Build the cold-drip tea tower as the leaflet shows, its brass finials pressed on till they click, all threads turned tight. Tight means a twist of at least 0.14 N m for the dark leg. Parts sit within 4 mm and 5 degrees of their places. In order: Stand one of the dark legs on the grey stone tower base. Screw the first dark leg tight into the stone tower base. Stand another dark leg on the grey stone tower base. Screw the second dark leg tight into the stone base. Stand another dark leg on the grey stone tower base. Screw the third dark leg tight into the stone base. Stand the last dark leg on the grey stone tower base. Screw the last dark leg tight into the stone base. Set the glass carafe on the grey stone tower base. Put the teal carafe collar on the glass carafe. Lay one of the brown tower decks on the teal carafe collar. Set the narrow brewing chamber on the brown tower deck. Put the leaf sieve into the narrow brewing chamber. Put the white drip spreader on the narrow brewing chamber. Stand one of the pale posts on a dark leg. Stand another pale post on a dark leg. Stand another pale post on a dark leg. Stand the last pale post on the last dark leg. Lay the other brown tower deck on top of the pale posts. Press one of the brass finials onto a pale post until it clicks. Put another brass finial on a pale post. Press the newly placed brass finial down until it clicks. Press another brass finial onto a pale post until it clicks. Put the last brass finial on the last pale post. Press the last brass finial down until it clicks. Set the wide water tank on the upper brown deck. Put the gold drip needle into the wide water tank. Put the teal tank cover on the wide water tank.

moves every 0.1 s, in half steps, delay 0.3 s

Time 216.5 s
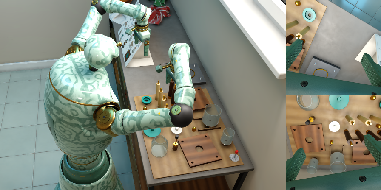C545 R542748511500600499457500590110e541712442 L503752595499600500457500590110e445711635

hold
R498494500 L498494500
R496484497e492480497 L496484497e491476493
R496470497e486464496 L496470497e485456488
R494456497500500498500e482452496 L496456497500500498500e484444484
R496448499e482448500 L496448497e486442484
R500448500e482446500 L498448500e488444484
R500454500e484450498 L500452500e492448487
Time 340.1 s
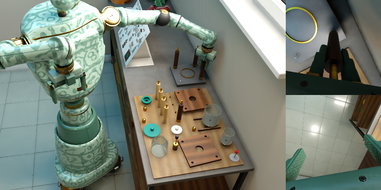C545 R436709461500600499579501562110e365668459 L599799617499600500582500442025e531722631

L501500504502498500509
hold
hold
L498498500500494498500
L498500500500458498500
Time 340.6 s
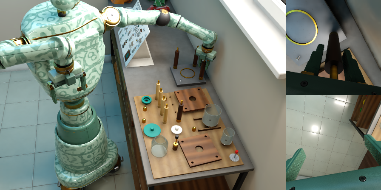C545 R436709461499600499579501562110e365668459 L599799618499600500582501442034e531723631

L498500500500420500500
L500500500500398500500
L500498500500394500500
L500498500500394500500
L498498500500394500500
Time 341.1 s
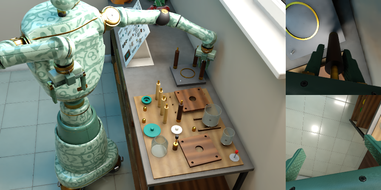C545 R436709461500600499579501562110e365668459 L599799618500600501597500477034e531722631

L498500500500396500500
L500500500500394498500
L500500500500394498500
L498498500498394500500
L498498500498394500500
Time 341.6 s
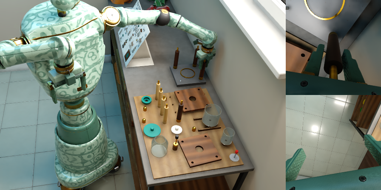C545 R436709461500600499579501562110e365668459 L599799618500600501575500566034e531722631

L500498500500394500500
L500500500500396500500
L500500500500396500500
L500498500500394498500e502490500
L498498500500394498500
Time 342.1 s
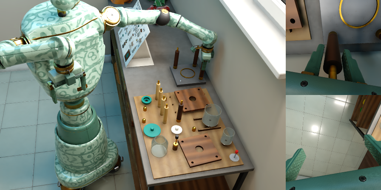C545 R436709461500600499579501562110e365668459 L599799618500600501490499600034e531722631

L498498500500394498500
L498500500498394500500
L500498502498394500500
L500500502500394500500
L500500500500396500500
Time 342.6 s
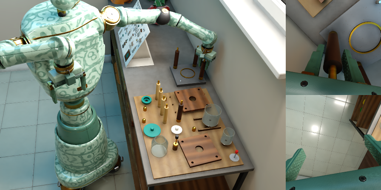C545 R436709461500600499579501562110e365668459 L599799618500600501413500550034e531721631

L500498500500402500500
L500498500500436498500
hold
L498500500500496500500
L498498500500500500481
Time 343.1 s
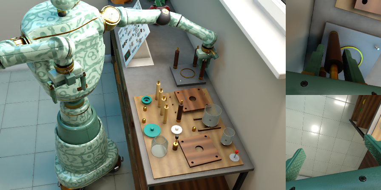C545 R436709461500600499579501562110e365668459 L599799618499600501407500462034e532721631

hold
hold
hold
L500498500500508500500
L500498500500542500500
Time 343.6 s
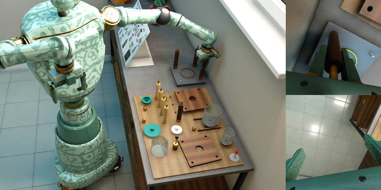C545 R436709461499600499579501562110e365668459 L599799618500600501409500458025e532720631

L500498500500580500500
L500498500500602500500
L498498500500606500500
L498498500500606500500
L498498500500606500500
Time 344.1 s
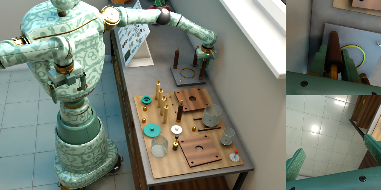C545 R436709461499600499579501562110e365668459 L599799618500600500400500505025e531721631

L498498500502606500500
L498498500502606500500e502496500
L498500500502606500500
L498500500502604502500
L496500501502606502500
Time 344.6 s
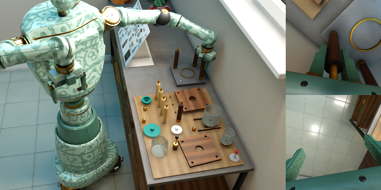C545 R436709461499600499579501562110e365668459 L599799618500600500446500584025e531721631

L496500503502606500500
L496500503502606500500
L496500503502606500500
L496500503502606500500
L496500503502606500500
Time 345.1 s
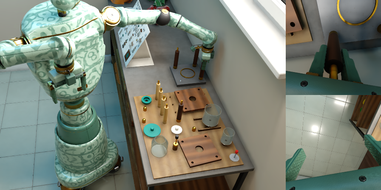C545 R436709461499600499579501562110e365668459 L599799618500600500537500593025e531722631

L496500503502606500500
L499500504502606500500
L499500504502606500500
L499500504502606500500
L499500504502604500500e500494500
